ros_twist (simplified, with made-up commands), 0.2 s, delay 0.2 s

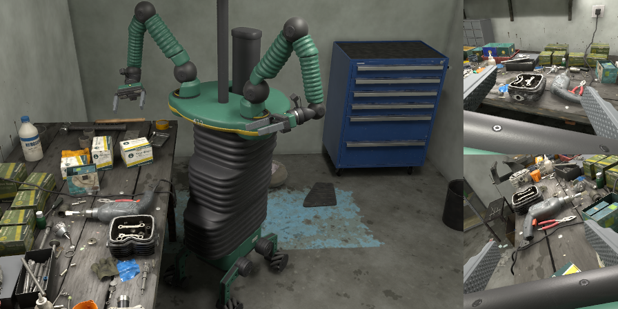R 325 -306 258, 72 61 -33, 59 -79 -17, 110. L 282 342 326, 85 -51 -13, -52 -81 -27, 110. Base. Camera 1529 1163 1048, -70 -52 -49, -60 80 0

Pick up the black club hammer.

right_twist: {linear: {x: -0.010, y: -0.170, z: -0.026}, angular: {x: -0.02, y: 0.35, z: -0.57}}
right_gripper: {position: 0.110}
left_twist: {linear: {x: -0.002, y: -0.001, z: 0.001}, angular: {x: 0.00, y: 0.00, z: 0.00}}
left_gripper: {position: 0.110}
cmd_vel: {linear: {x: 0.000, y: 0.000}, angular: {z: 0.00}}
